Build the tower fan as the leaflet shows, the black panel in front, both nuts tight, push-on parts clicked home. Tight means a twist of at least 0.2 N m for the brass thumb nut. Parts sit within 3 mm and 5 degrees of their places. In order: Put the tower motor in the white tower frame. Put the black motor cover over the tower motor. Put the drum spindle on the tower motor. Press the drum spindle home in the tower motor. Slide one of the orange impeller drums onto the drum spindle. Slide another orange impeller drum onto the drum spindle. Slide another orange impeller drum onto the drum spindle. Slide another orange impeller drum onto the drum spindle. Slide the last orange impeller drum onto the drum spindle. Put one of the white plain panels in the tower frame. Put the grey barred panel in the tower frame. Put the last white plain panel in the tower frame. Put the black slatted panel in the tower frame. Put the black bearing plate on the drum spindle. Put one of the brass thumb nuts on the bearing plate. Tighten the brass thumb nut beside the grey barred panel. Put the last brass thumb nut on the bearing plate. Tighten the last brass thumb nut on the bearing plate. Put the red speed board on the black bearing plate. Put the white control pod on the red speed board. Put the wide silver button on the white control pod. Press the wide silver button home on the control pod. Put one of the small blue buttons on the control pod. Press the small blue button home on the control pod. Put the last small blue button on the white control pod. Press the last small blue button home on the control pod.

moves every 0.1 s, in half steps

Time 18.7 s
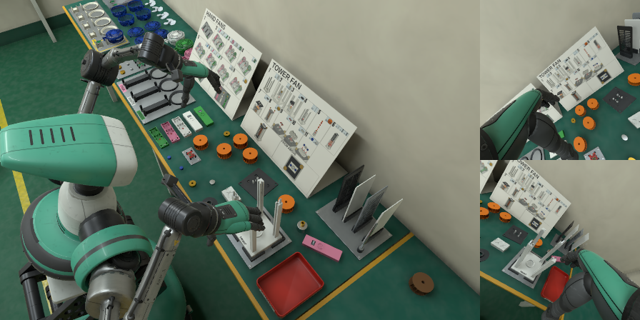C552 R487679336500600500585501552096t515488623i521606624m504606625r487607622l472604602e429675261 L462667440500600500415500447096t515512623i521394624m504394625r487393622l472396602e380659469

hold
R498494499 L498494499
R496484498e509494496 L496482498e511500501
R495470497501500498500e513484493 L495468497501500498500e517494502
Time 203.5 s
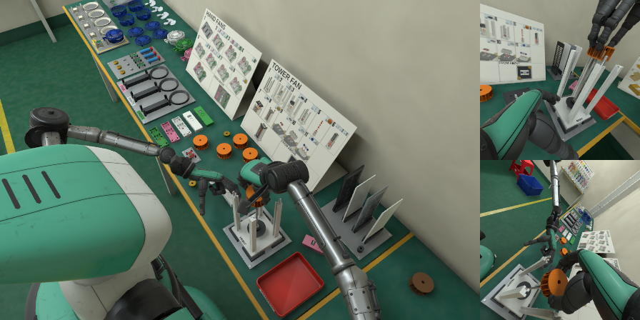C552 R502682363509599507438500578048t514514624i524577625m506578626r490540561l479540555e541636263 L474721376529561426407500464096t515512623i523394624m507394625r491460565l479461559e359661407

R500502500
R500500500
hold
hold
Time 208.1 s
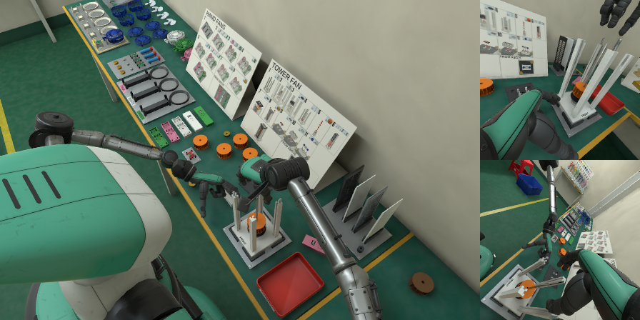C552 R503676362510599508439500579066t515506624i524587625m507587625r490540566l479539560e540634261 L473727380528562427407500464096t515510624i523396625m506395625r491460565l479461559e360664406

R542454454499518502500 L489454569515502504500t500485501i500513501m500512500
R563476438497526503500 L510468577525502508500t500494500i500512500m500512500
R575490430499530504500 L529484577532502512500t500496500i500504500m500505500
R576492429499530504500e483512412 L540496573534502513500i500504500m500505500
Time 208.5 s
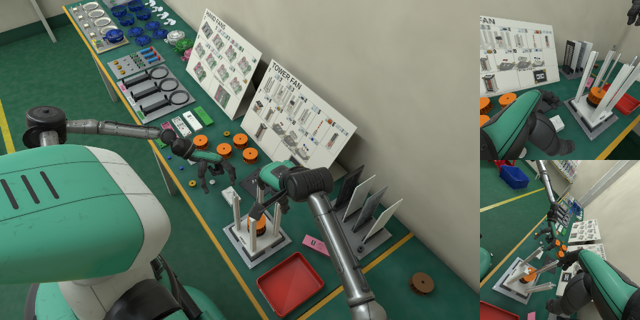C552 R514670350508599505454499589066t515506624i524587625m507587625r490540566l479539560e539635246 L473720396523575438406500465071t515496624i523411626m506410625r491460565l479461559e360660407

R577492429499530504500e479512417 L543500570535502514500t500494500i500501500m500501500e543516521
R575490430499532504500 L540498568536500513500t500491500i500503500m500503500r500500499l500500499
R574490429497532503500 L540498568538500511500t500499500i501500500m500501500r500500501l500500501
R574490429497532503500 L539502565536500513500t500504500i500501500m500501500
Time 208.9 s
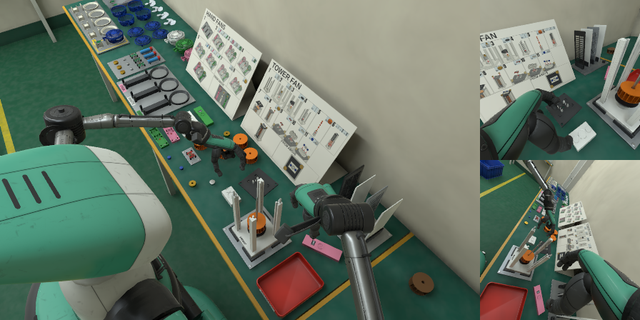C552 R531668335506600503476498597066t515506624i524587625m507587625r490540566l479539560e534639229 L482721412515590459406500466061t515489624i523413626m506412625r491460565l479461559e370664411

R575492430497532503500 L542502565536502513500l500500501
R575492430497530503500 L542502565536502513500
R575490430499530504500 L541502566536502513500
R575490430499532504500 L541502566536502513500
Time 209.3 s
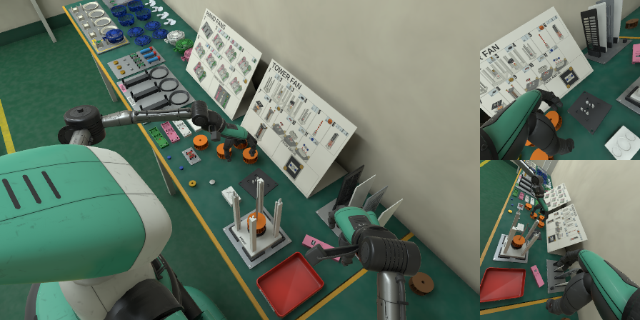C552 R547666319504600502499498600066t515506624i524587625m507587625r490540566l479539560e528644218 L491722427505599484405499468066t515494624i523413626m506412625r491460566l479461560e382667414

R574492429497532503500 L541504566538502511500
R572492430497530503500 L539508562535502511500
R565492439499526504500 L529524546526502509500
R554492449497522503500 L518536526517502504500
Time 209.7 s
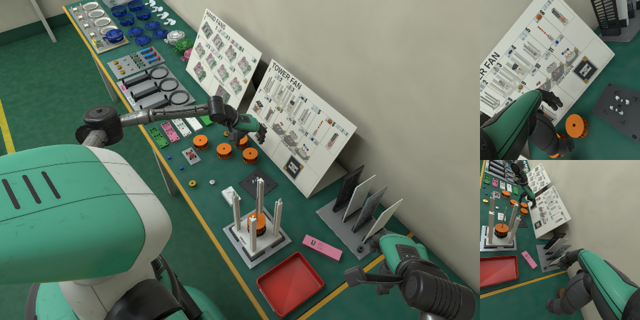C552 R562664305500600500521499598066t515506624i524587625m507587625r490540566l479539560e523647212 L498724441497600507405499469066t515494624i523413626m506412625r491460566l479461560e394669415

R538494464499516502500 L507530511
R522496477500510500500 L500512503503500500500
R509498489
R503498497
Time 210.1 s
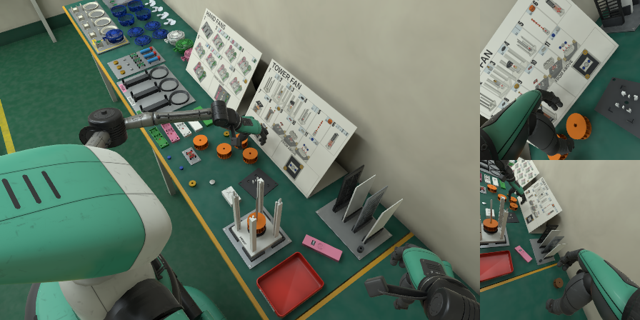C552 R568664299499600500530500595066t515506624i524587625m507587625r490540566l479539560e522647210 L499728443496599511405500469066t515494624i523413626m506412625r491460566l479461560e396671415

hold
hold
L497518495e497498500
L493536489
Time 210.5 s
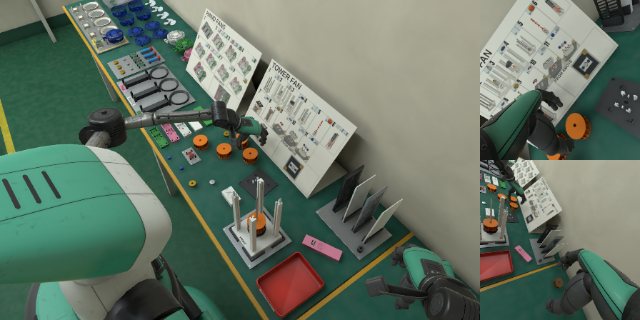C552 R568664299500600500530500596066t515506624i524587625m507587625r490540566l479539560e522647210 L499729443496599511405499469066t515494624i523413626m506412625r491460566l479461560e395671415

L495540490
L497536495
L497532497
L498526499
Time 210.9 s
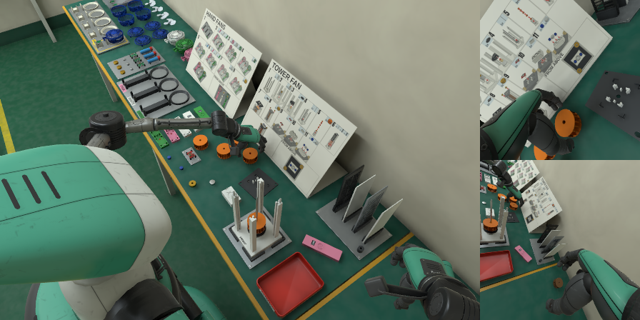C552 R568664299500600500529500596066t515506624i524587625m507587625r490540566l479539560e522647210 L498737441496599511405499469066t515494624i523413626m506412625r491460566l479461560e395673414

L501516498
hold
hold
hold
L497498500t500494500i500504500m500505500
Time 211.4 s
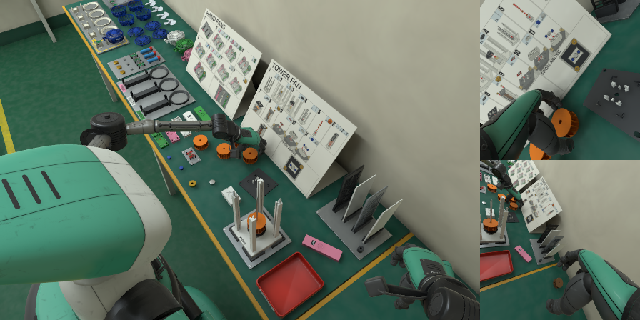C552 R568664299500600500529500596066t515506624i524587625m507587625r490540566l479539560e522647210 L498739441496599511405500469066t515494624i523413626m506412625r491460566l479461560e396674414

hold
Lt500495500i500504500m500505500
L501498498501502498500t500496500i500504500m500505500
Lt500496500i500505500m500505500
